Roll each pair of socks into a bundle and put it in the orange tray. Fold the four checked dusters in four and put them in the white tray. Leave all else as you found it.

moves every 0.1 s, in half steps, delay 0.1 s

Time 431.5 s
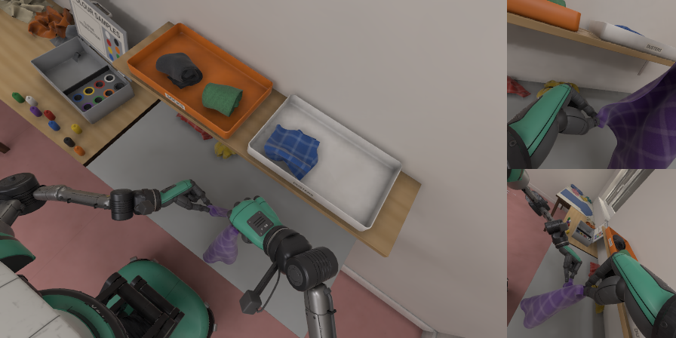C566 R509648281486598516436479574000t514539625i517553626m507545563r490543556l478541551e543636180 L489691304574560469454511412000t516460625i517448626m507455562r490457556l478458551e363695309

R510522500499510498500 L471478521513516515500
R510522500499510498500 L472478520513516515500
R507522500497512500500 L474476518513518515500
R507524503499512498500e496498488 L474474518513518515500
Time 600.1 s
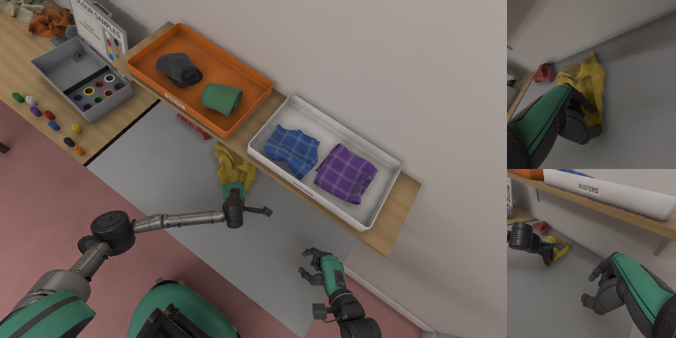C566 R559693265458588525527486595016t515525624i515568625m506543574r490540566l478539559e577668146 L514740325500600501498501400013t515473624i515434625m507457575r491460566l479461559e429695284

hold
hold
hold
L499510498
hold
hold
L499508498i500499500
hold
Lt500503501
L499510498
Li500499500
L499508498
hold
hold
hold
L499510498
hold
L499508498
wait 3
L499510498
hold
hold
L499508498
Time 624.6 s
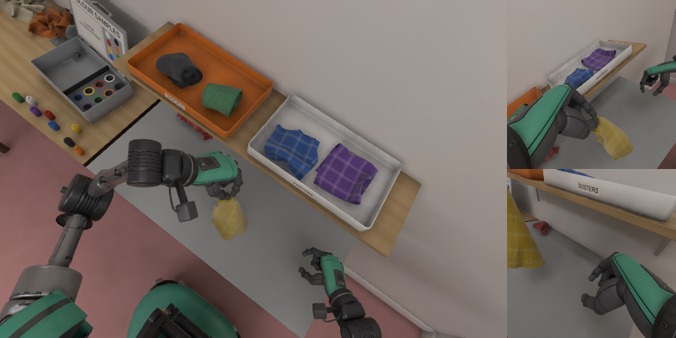C566 R559693265458588524527486595016t515525624i515568625m506543574r490540566l478539559e577668146 L505643298523596483417510445000t516460623i516445624m507455563r490457556l478458551e420666299

hold
hold
hold
hold
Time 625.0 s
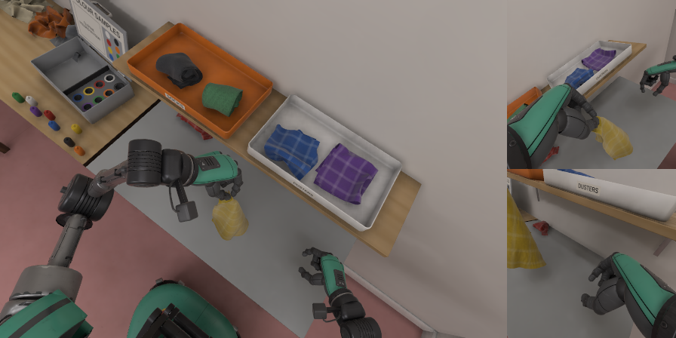C566 R559693265458588524527486595016t515525624i515568625m506543574r490540566l478539559e577668146 L505643298523596483417510445000t516460623i516445624m507455563r490457556l478458551e420666299

hold
hold
hold
hold
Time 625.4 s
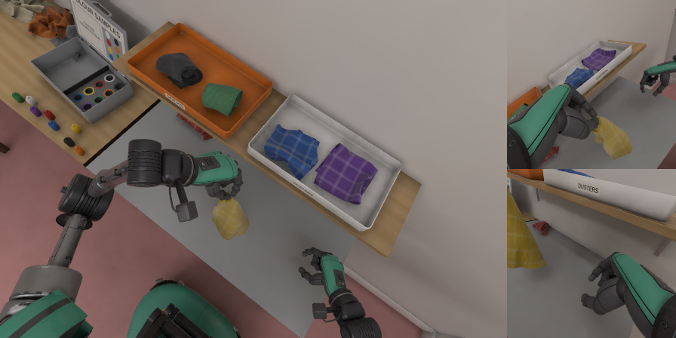C566 R559693265458588524527486595016t515525624i515568625m506543574r490540566l478539559e577668146 L505643298523596483417510445000t516460623i516445624m507455563r490457556l478458551e420666299

hold
hold
hold
hold
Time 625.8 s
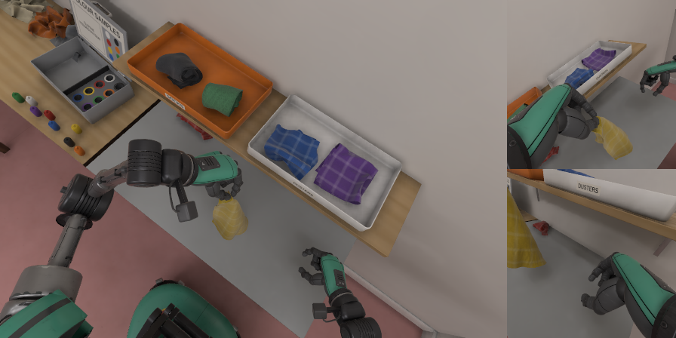C566 R559693265458588524527486595016t515525624i515568625m506543574r490540566l478539559e577668146 L505643298523596483417510445000t516460623i516445624m507455563r490457556l478458551e420666299

hold
L500500500500492497500
L501500502500482497500
L501498504500476497500
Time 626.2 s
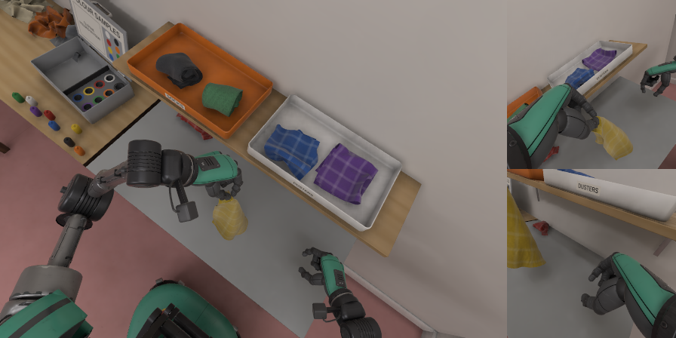C566 R559693265458588524527486595016t515525624i515568625m506543574r490540566l478539559e577668146 L505643298523596483418510444000t516460623i516445624m507455563r490457556l478458551e420666299

L501498504500470497500
L502500503500468497500e488480504
L502500503499468496500e482472505
L501498504499468496500
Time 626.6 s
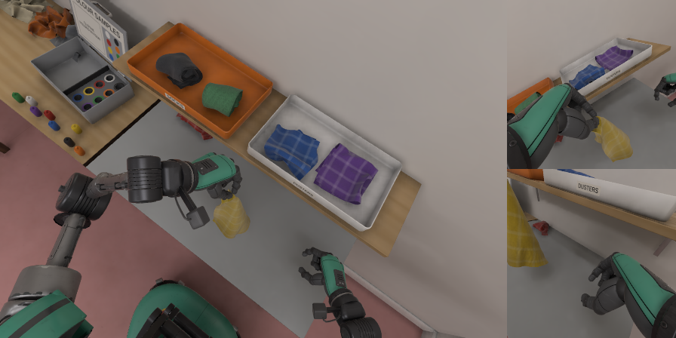C566 R559693265458588524527486595016t515525624i515568625m506543574r490540566l478539559e577668146 L506643299529595489433512427000t516460623i516445624m507455563r490457556l478458551e419664299

L501500504500466497500e498476504
L502500503500468497500e495466503
L502498503500468497500e495464503
L502498503500468497500e500464503
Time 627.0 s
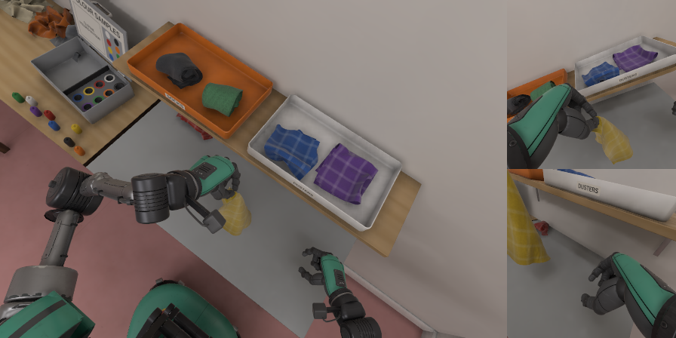C566 R559693265458588524527486595016t515525624i515568625m506543574r490540566l478539559e577668146 L507643300534594497453514413000t516460623i516445624m507455563r490457556l478458551e417658300

L502500503499468496500e506464501
L502500503499468496500e506464501
L503500505500468497500e510462500
L503498505500468497500e516462499
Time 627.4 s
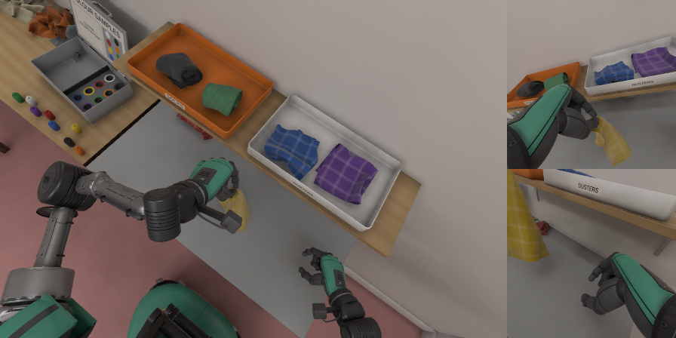C566 R559693265458588524527486595016t515525624i515568625m506543574r490540566l478539559e577668146 L507643301536593505476515404000t516460623i516445624m507455563r490457556l478458551e418650301

L504500502499468498500e520464498
L504500502499468498500e522464497
L502500503500468497500e519466496
L502500503499468496500e514454492
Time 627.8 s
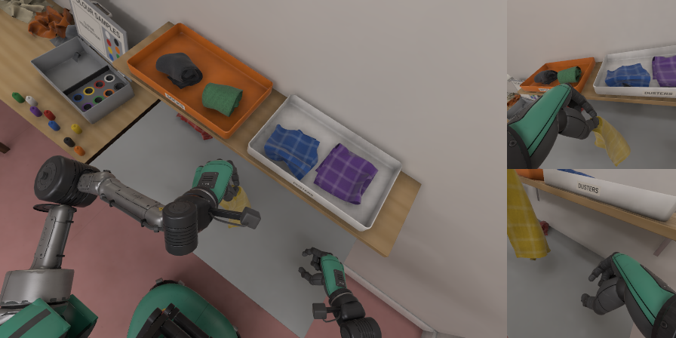C566 R559693265458588524527486595016t515525624i515568625m506543574r490540566l478539559e577668146 L508643303536592514500515401000t515460623i516445624m507455563r490457556l478458551e422642300

L504500502499468496500e509440489
Re500498500 L504498502502468496500e509432484
L504500502504468495500e509434482
L502500503504468495500e516436477
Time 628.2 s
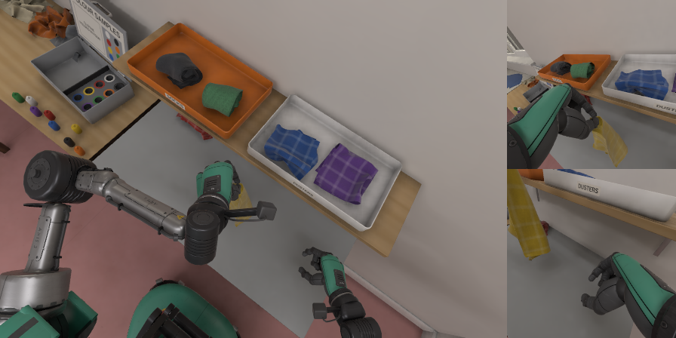C566 R559693265458588524527486595016t515525624i515568625m506543574r490540566l478539559e577668146 L509643304534591523525515404000t515460623i516445624m507455563r490457556l478458551e424630298

L502498503502468496500e516442477
L504500502502468496500e521444474
L504498502502468496500e525446470
L504498502502468496500e527452469
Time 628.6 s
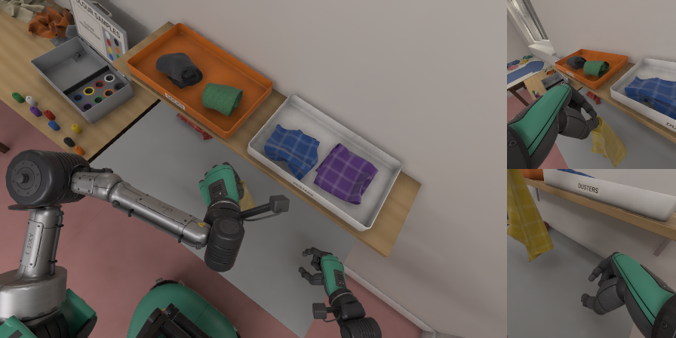C566 R559693265458588524527486595016t515525624i515568625m506543574r490540566l478539559e577668146 L509643305531589533548515414000t515460623i516445624m507455563r490457556l478458551e428617293

L504500502502468496500e529456468
L502500503502468496500e532462468
L502500503502468496500e532466468
L504500502502468496500e533470467
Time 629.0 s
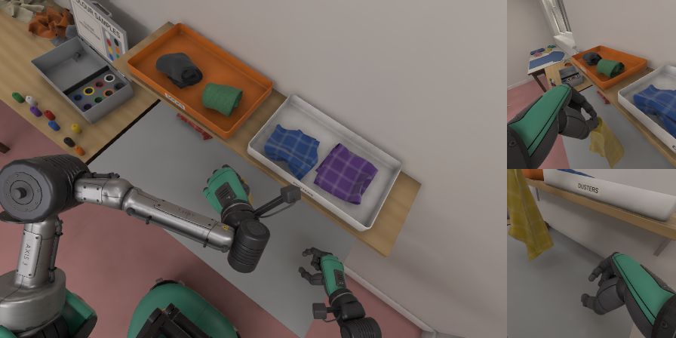C566 R559693265458588524527486595016t515525624i515568625m506543574r490540566l478539559e577668146 L510643306525588541568515428000t515460623i516445624m507455563r490457556l478458551e434608286

L505500504503468493500e533474467
L505500504504468495500e533478467
L505500504502468496500e536482468
L504498502502468496500e536484468
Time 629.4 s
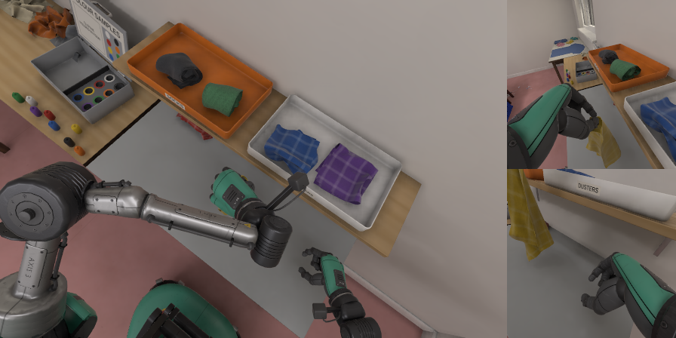C566 R559693265458588524527486595016t515525624i515568625m506543574r490540566l478539559e577668146 L510643307517586548584513447000t515460623i516445624m507455563r490457556l478458551e441602279

L502498503502470496500e535486466
L502500503502474496500e531490471
L504500502502480496500e524496478
L501498502500490497500
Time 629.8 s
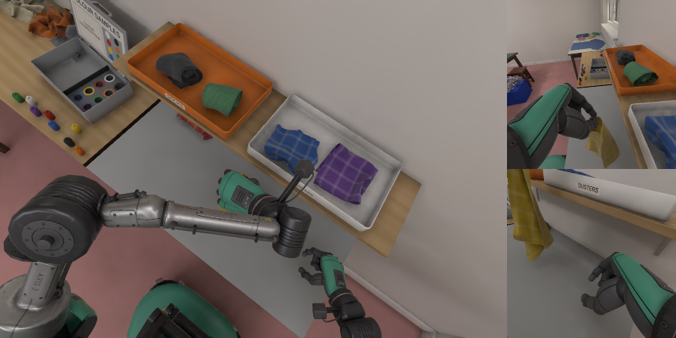C566 R559693265458588524527486595016t515525624i515568625m506543574r490540566l478539559e577668146 L511643308509585553594510468000t515460623i516445624m507455563r490457556l478458551e448599272

hold
L498498501500500500500
hold
hold
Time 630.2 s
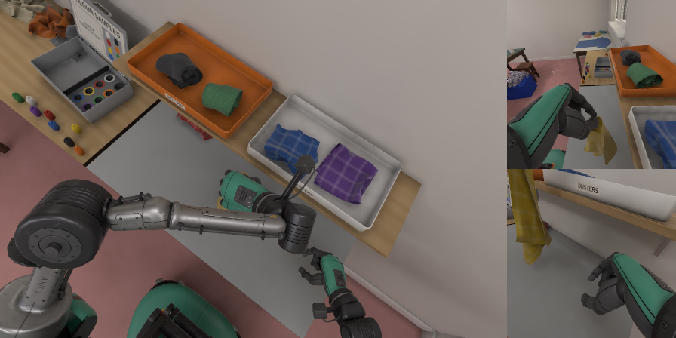C566 R559693265458588524527486595016t515525624i515568625m506543574r490540566l478539559e577668146 L511643309507584553596509472000t515460623i516445624m507455563r490457556l478458551e450599270

hold
hold
hold
hold
hold
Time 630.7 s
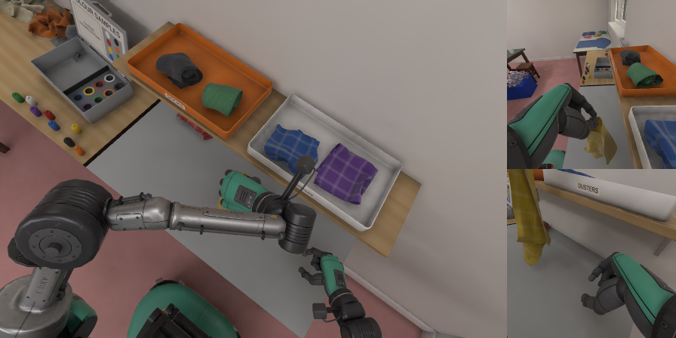C566 R559693265458588524527486595016t515525624i515568625m506543574r490540566l478539559e577668146 L511643309507584553596509472000t515460623i516445624m507455563r490457556l478458551e450599270

hold
hold
hold
hold
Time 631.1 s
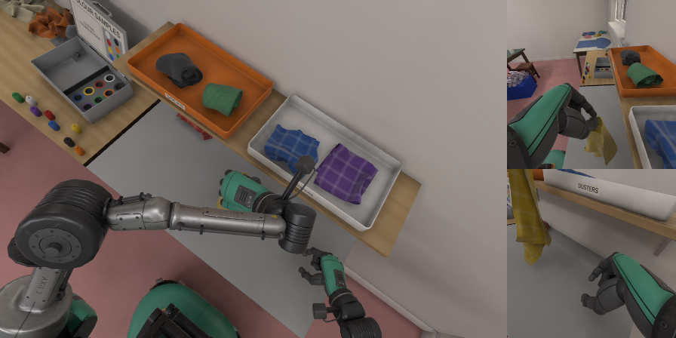C566 R559693265458588524527486595016t515525624i515568625m506543574r490540566l478539559e577668146 L511643309507584553596509472000t515460623i516445624m507455563r490457556l478458551e450599270

hold
hold
hold
hold
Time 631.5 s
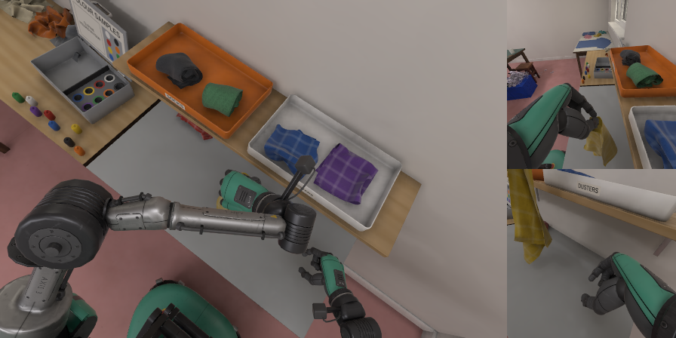C566 R559693265458588524527486595016t515525624i515568625m506543574r490540566l478539559e577668146 L511643309507584553596509472000t515460623i516445624m507455563r490457556l478458551e450599270

hold
hold
hold
hold
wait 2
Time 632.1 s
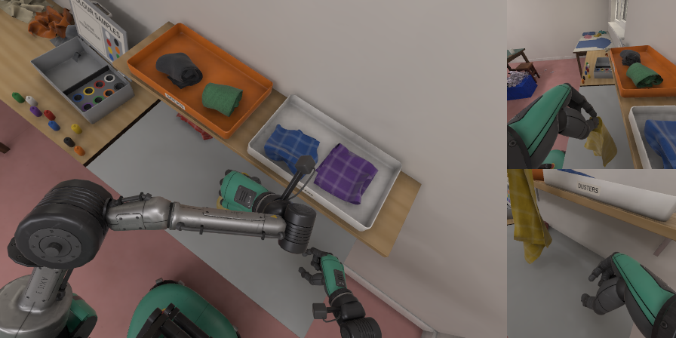C566 R559693265458588524527486595016t515525624i515568625m506543574r490540566l478539559e577668146 L511643309507584553596509472000t515460623i516445624m507455563r490457556l478458551e450599270

hold
hold
hold
hold
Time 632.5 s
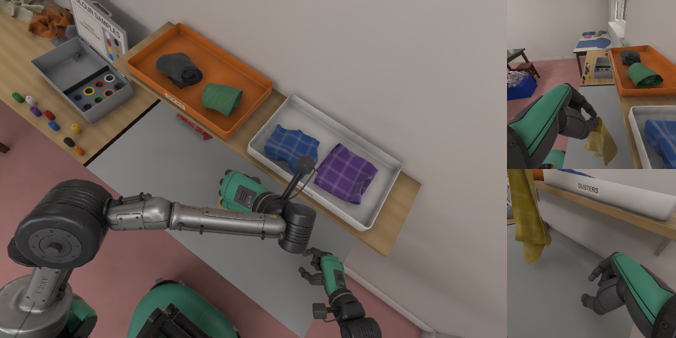C566 R559693265458588524527486595016t515525624i515568625m506543574r490540566l478539559e577668146 L511643309507584553596509472000t515460623i516445624m507455563r490457556l478458551e450599270

hold
hold
hold
hold
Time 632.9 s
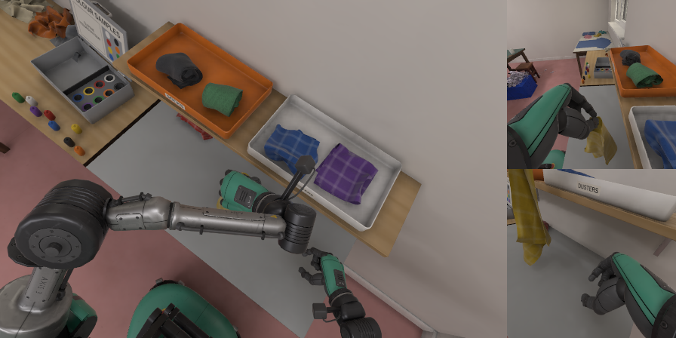C566 R559693265458588524527486595016t515525624i515568625m506543574r490540566l478539559e577668146 L511643309507584553596509472000t515460623i516445624m507455563r490457556l478458551e450599270

hold
R489500505502506506500
R478500510502514510500
R469500515505520514500
R464500518507524517500
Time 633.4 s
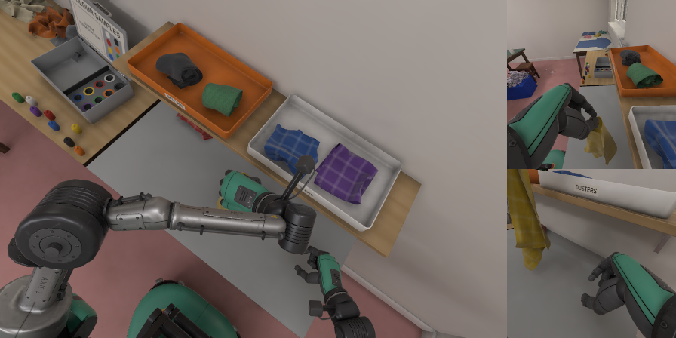C566 R556693267456585529534487593016t515525624i515568625m506543574r490540566l478539559e577668146 L511643309507584553596509472000t515460623i516445624m507455563r490457556l478458551e450599270

R462502519507526520500
R459502519508528521500
R458502520508526521500
R460502520507526520500
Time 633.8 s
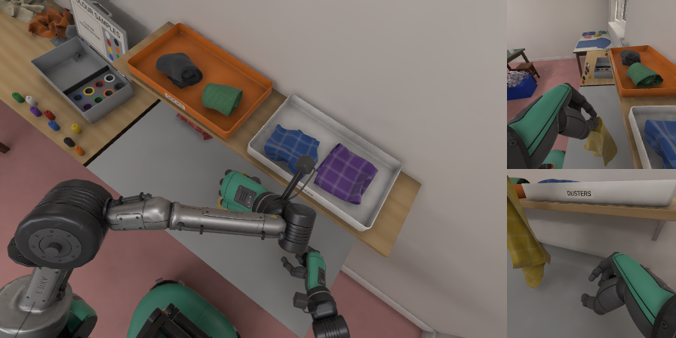C566 R548693271451577541551488585016t515525624i515568625m506543574r490540566l478539559e576672148 L511643309507584553596509472000t515460623i516445624m507455563r490457556l478458551e450599270

R462502522507526520500
R463502523508528519500
R465502527511528516500
R468502532512528514500
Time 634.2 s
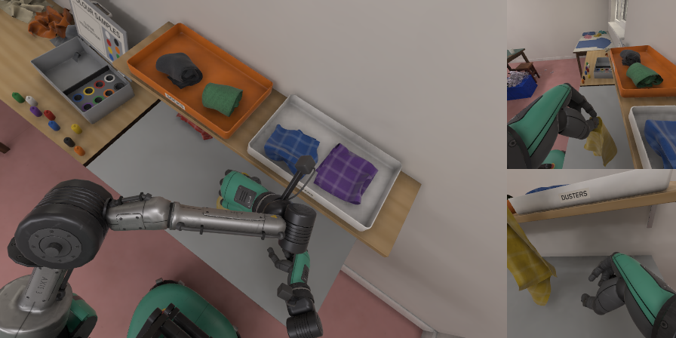C566 R539694277451566556571493570016t515525624i515568625m506543574r490540566l478539559e573681153 L511643309507584553596509472000t515460623i516445624m507455563r490457556l478458551e450599270

R469504536514528512500
R470504538514530512500e457562547
R472504537514530512500
R472502537514528512500
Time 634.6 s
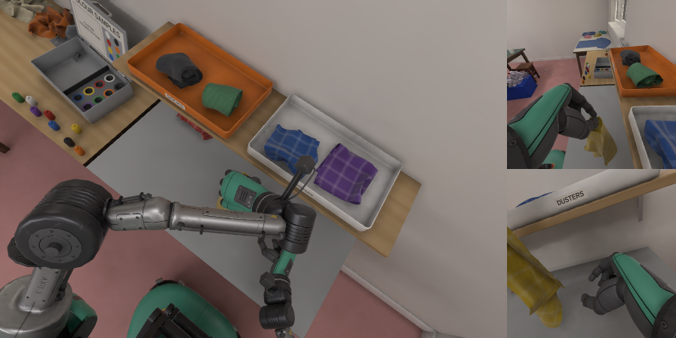C566 R534694285457557570583494555016t515525624i515568625m506543574r490540566l478539559e566695162 L511643309507584553596509472000t515460623i516445624m507455563r490457556l478458551e450599270

R469504536514528512500
R469504536512528511500
R475502530511524509500
R480502524510518508500e461522532
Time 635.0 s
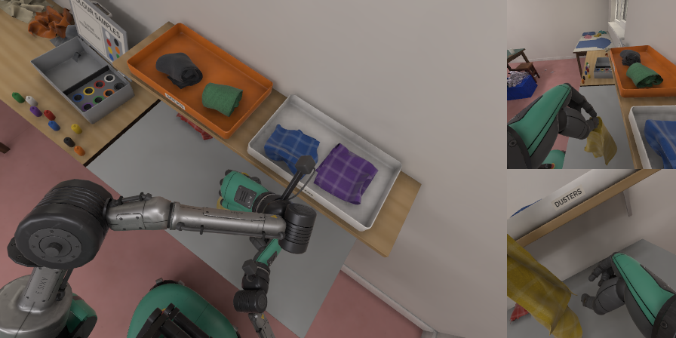C566 R527694294470544585594498534016t515525624i515568625m506543574r490540566l478539559e553706173 L511643309507584553596509472000t515460623i516445624m507455563r490457556l478458551e450599270

R489500512505512504500
R498498504501504502500
hold
hold
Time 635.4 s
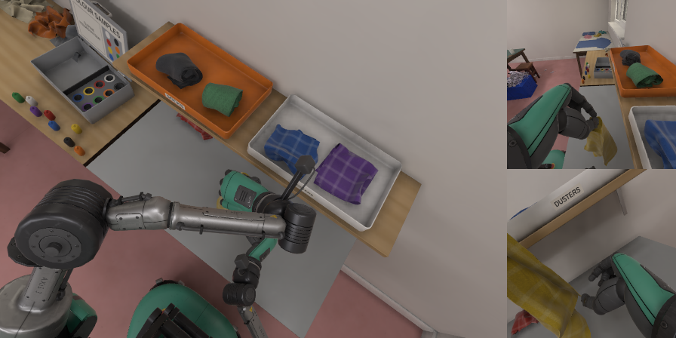C566 R526694297475541588596500527016t515525624i515568625m506543574r490540566l478539559e548709178 L511643309507584553596509472000t515460623i516445624m507455563r490457556l478458551e450599270

R499500498
hold
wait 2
R497504507
R495508513
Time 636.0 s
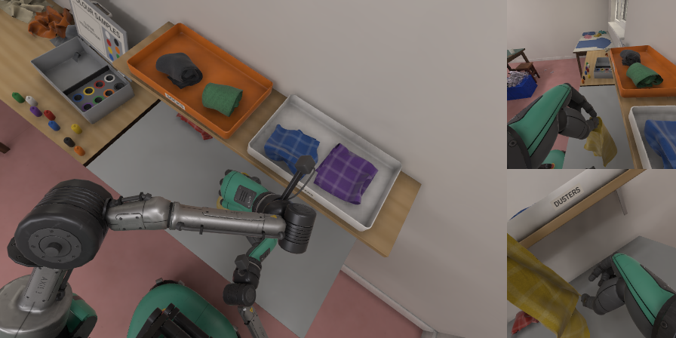C566 R526694297475541588596500528016t515525624i515568625m506543574r490540566l478539559e548709178 L511643309507584553596509472000t515460623i516445624m507455563r490457556l478458551e450599270

R494512519
R493516522
R490516524
R490514524
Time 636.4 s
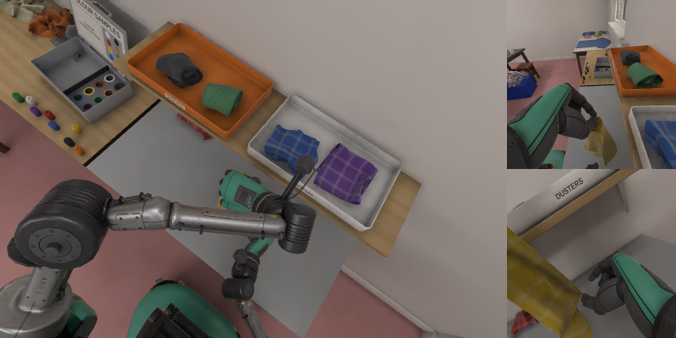C566 R525697301475541588596500528016t515525624i515568625m506543574r490540566l478539559e546710180 L511643309507584553596509472000t515460623i516445624m507455563r490457556l478458551e450599270

R490512524
R492512523
R493508522
R495504518
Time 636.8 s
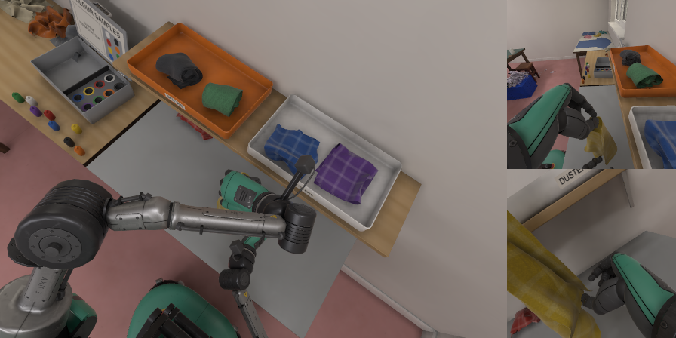C566 R523700305475541588596500528016t515525624i515568625m506543574r490540566l478539559e543711184 L511643309507584553596509472000t515460623i516445624m507455563r490457556l478458551e450599270

R497502509
hold
hold
hold
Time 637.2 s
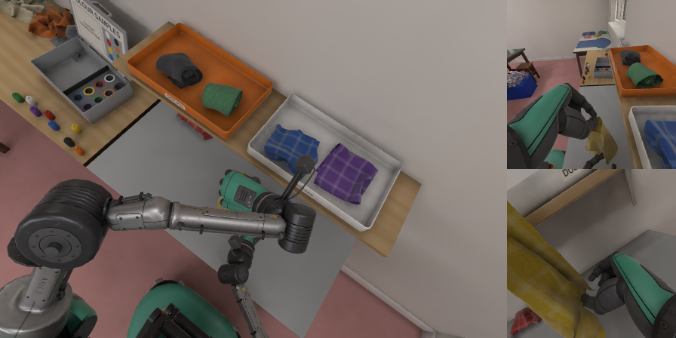C566 R522701308475541588596500528016t515525624i515568625m506543574r490540566l478539559e542710186 L511643309507584553596509472000t515460623i516445624m507455563r490457556l478458551e450599270

hold
hold
hold
hold
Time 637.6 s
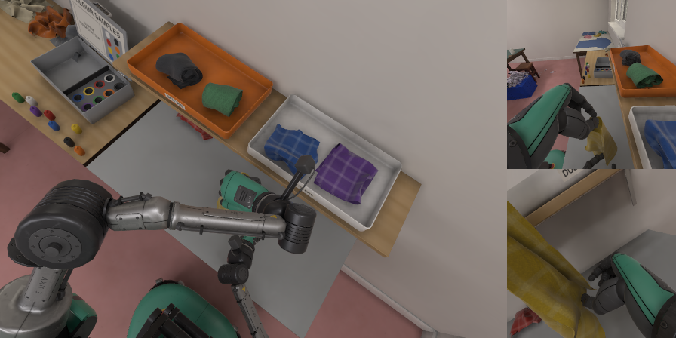C566 R522701308475541588596500528016t515525624i515568625m506543574r490540566l478539559e542711186 L511643309507584553596509472000t515460623i516445624m507455563r490457556l478458551e450599270

R497502502t500503500i500497500e503496505
R495504506t500505500i500495500
R495504506i500495500
R496504505t500504500i500495500
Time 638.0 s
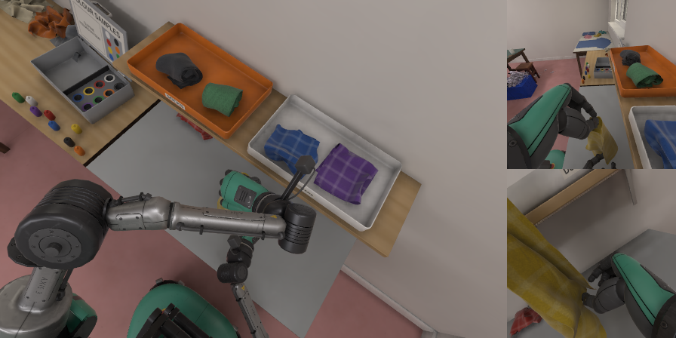C566 R522702309475541588596500528010t515529624i515565625m506543574r490540566l478539559e542710187 L511643309507584553596509472000t515460623i516445624m507455563r490457556l478458551e450599270

Rt500503500i500495500
Rt500503500i500495500
Rt500503500i501494500
Rt500503500i501494500
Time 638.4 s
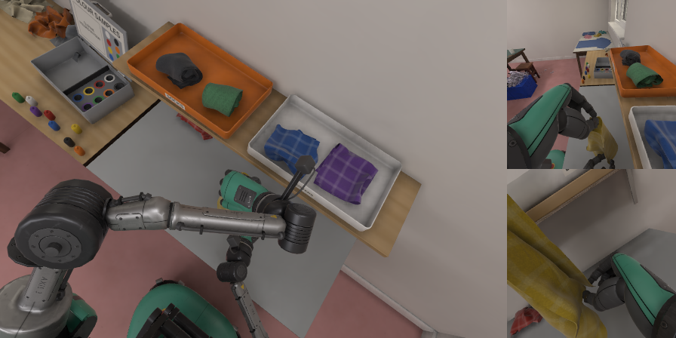C566 R521702310475541588596500528004t515532624i516559626m506543574r490540566l478539559e541710187 L511643309507584553596509472000t515460623i516445624m507455563r490457556l478458551e450599270

Rt500504500i501494500
Rt500504500i501494499
Rt500504500i501494499
Rt500504500i501495499
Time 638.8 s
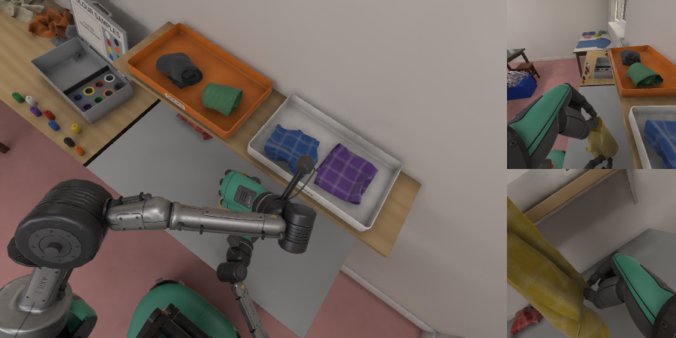C566 R521702310475541588596500528000t515536624i517553626m506543574r490540566l478539559e541710187 L511643309507584553596509472000t515460623i516445624m507455563r490457556l478458551e450599270

Rt500504500
Rt500506500
Rt500507500
Rt500505499i500497499
